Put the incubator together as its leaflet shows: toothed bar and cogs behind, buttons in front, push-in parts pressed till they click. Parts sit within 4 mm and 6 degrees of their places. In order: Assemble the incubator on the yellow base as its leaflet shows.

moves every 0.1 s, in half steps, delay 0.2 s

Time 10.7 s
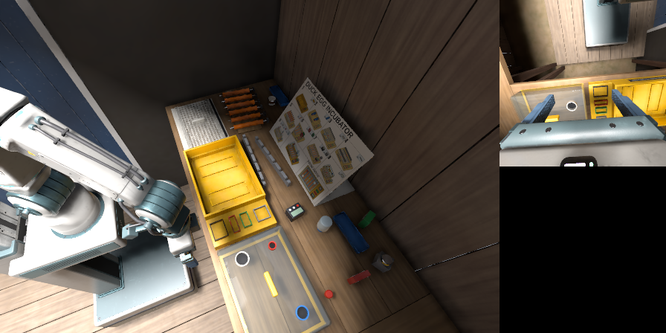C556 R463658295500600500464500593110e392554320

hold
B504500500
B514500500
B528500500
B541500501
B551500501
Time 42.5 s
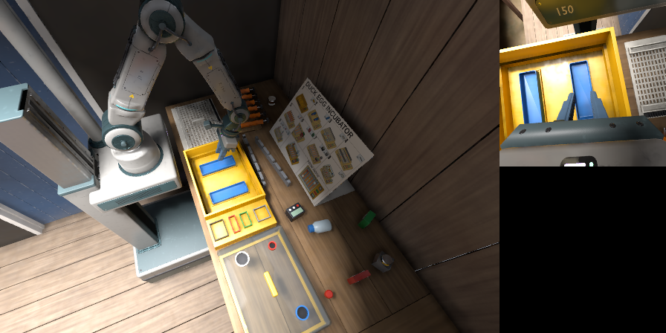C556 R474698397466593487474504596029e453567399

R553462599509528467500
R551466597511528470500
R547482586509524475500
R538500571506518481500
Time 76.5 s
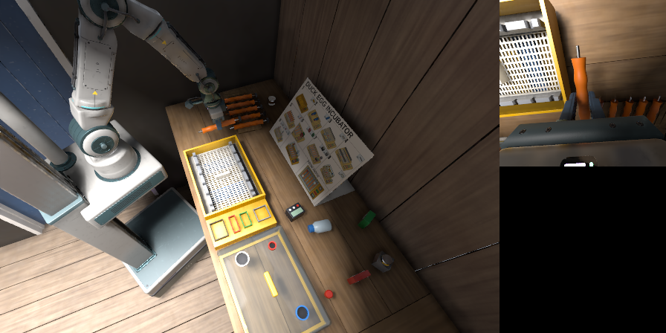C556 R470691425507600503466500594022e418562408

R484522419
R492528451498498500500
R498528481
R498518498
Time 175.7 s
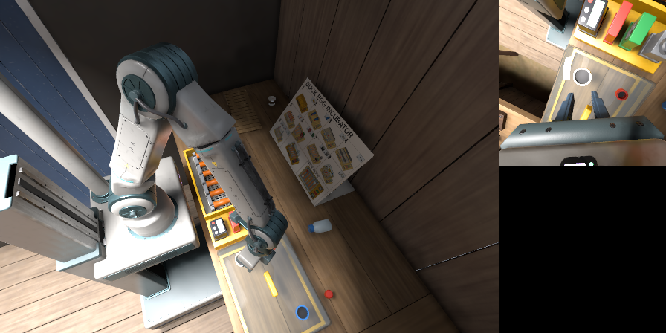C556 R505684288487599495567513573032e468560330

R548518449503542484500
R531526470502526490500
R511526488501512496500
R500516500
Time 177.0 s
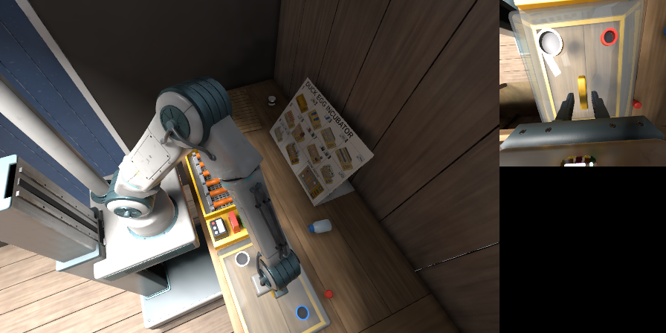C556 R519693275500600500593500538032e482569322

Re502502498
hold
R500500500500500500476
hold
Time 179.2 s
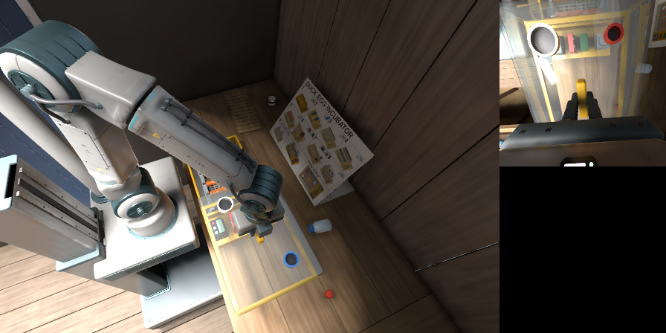C556 R506655304499600501593501537016e434550324

R451510614
R454512613502500502500
R454514611
R454516611
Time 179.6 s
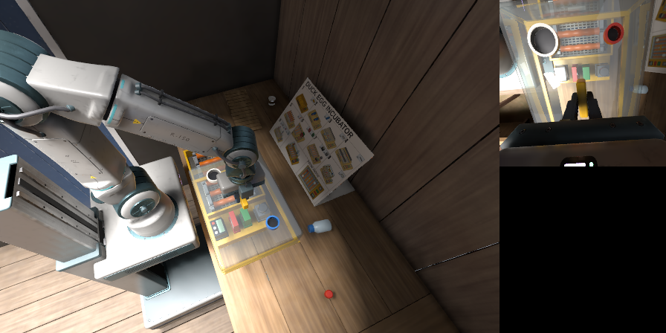C556 R496656328499600501593501537016e423550317

R452516612
R452516612
R452524610
R455534605503500503500
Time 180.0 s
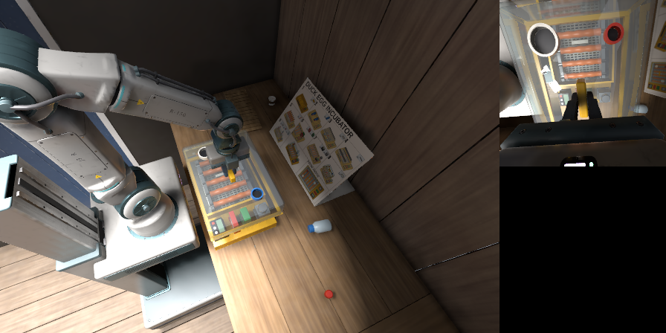C556 R487659352498600501593501536016e423550319

R464548584
R475558558
R486550530
R496534511
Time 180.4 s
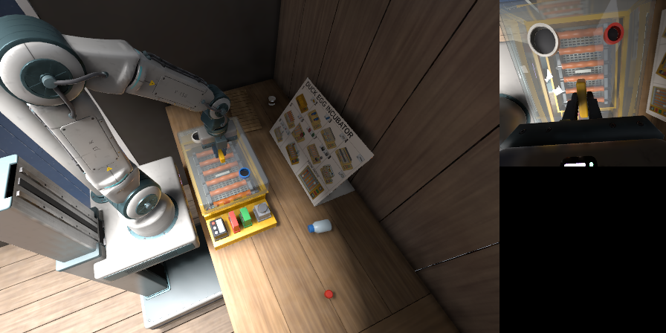C556 R478667373497600502593502536016e430550329

R500516502
hold
hold
hold
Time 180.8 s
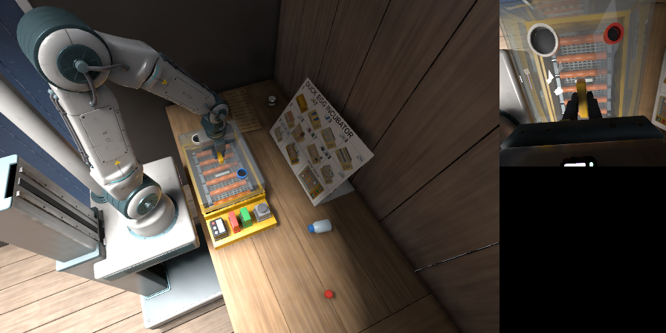C556 R476675377497600502593502536016e435551336

hold
R498506500
R498512498
R498514498498500500500
R502510500
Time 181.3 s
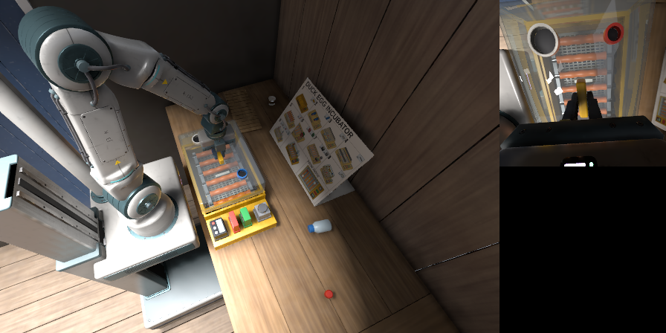C556 R476676377497600502593502536016e435551337

R502506498
R507502497
R507498495
R509498498
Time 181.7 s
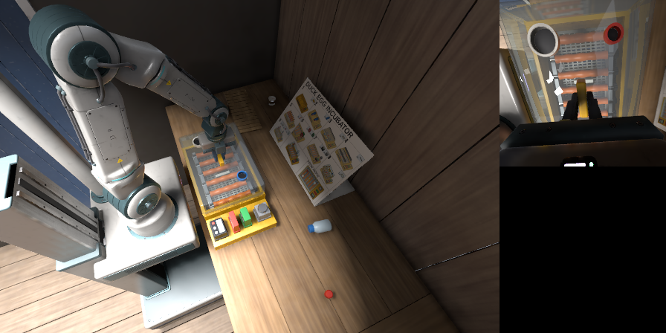C556 R477679377497600501593502536016e437552339

R504502499500500498500
R500506498499500496500
R500506500499500494500
R498506500
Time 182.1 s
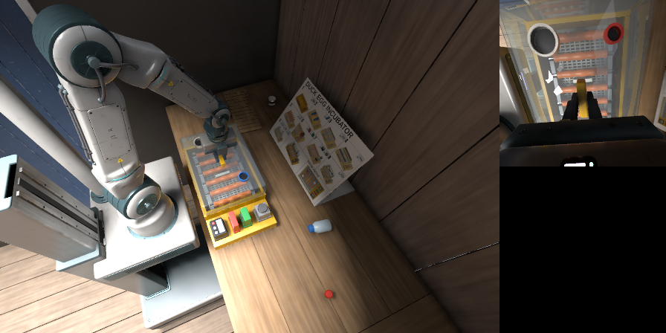C556 R477679376497600501593502536016e438552340

R498504502
R496502501
hold
hold
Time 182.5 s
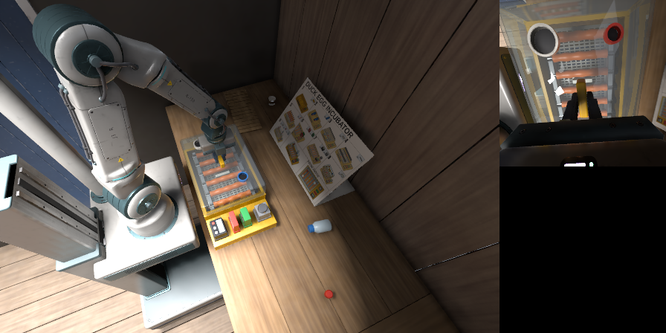C556 R477680376500600500593500536016e437552340

hold
hold
hold
R500498500
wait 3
R500500500500500500512
hold
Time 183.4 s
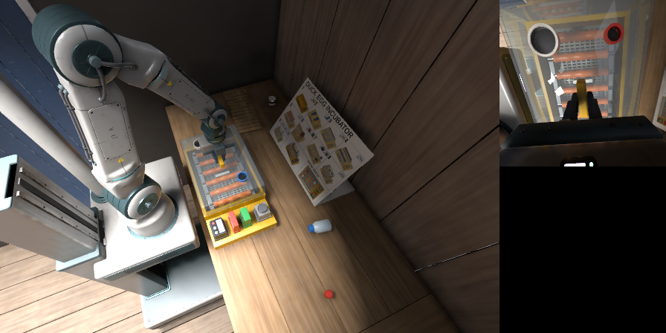C556 R477680376500600501593500536016e437552340

hold
hold
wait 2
R500484500
R502466498
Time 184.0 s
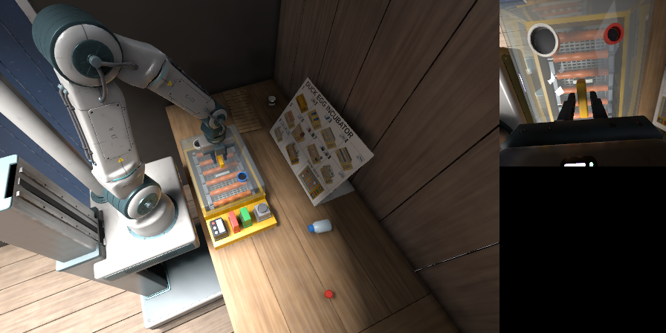C556 R477680376500600501593500536028e437552340

R517452489500494502500
R539452480499486506500
R569476465498478510500
R590504454498470512530
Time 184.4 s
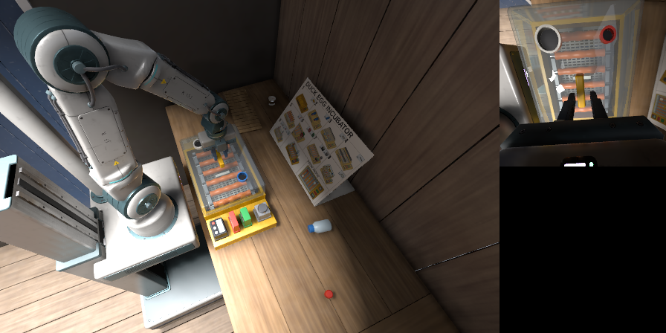C556 R479673375499600501592501539028e434551336

R599522447499464514500
R601526446501462515500
R599526445503458515500
R599524447503456517500
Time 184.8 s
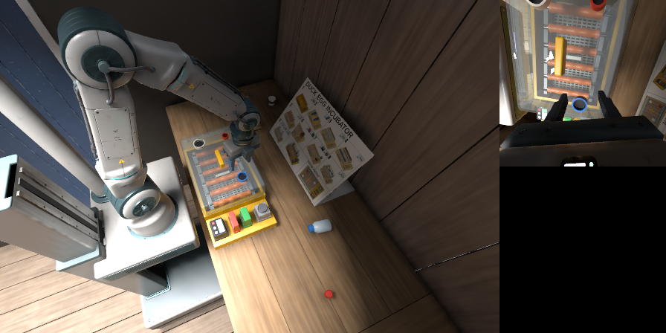C556 R498674365489599499580509559058e444553340

R599524447505456517500
R599526447506454518500
R597526447506454518500
R597524447508454518500
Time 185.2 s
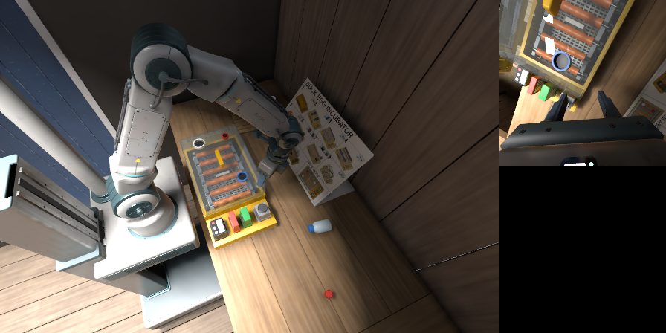C556 R519679353477597497555516582058e465561346

R599524447510456519500
R599524445512458519500
R599524447512460519500
R597526447513462517500
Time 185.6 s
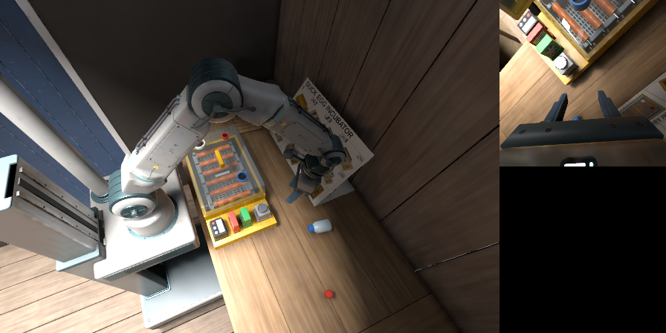C556 R541684342465594494523515596058e487575344

R597532449513464515500
R592540452513468515500
R571554462510474512500
R548564475508480510500
